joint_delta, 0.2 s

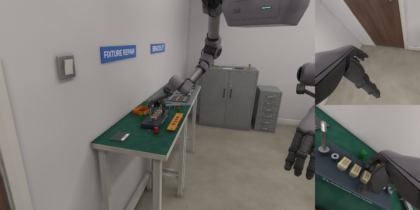R joints -40 21 92 -30 -41 93, 183 -469 47, 1 1 -100, 55 -83 0, 57, tips 15 11 124, 24 83 126, 5 82 125, -11 40 66, -27 38 59. L joints -20 22 121 13 -63 12, 381 348 206, 0 0 -100, -100 0 0, 96, tips 15 12 123, 26 -105 124, 5 -106 125, -16 -106 122, -40 -102 103. Torso joints 680. Base. Camera 924 469 476, -59 -75 -30, -79 62 1

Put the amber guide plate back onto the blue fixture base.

R495503510505494498501t500500500i500499499m500500500r500500500l500500499 B500500500
